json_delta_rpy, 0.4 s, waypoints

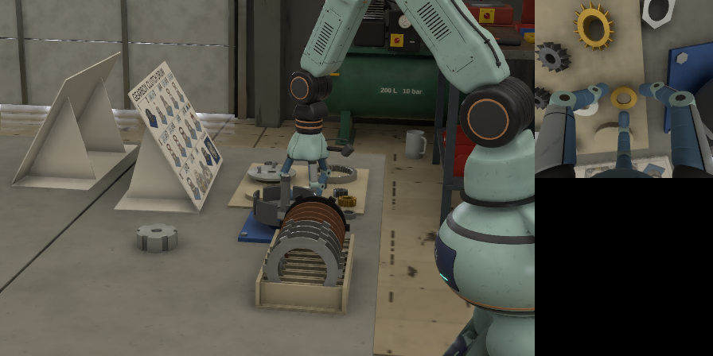R 320 -231 22, 1 0 -100, 77 64 0, 51, tips 0 -33 147, 29 17 146, -29 17 146. Base. Camera 479 1670 644, -4 -96 -29, -100 3 1

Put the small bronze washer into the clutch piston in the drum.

{"arm": {"position": {"x": 0.3, "y": 0.1, "z": -0.7}, "rotation": {"roll": -0.1, "pitch": -0.2, "yaw": 0.0}, "grip": 0.21, "thumb": {"thumb_x": 0.0, "thumb_y": 12.0, "thumb_z": 0.0}, "index": {"index_x": -10.0, "index_y": -6.0, "index_z": 0.0}, "middle": {"middle_x": 10.0, "middle_y": -6.0, "middle_z": 0.0}}}
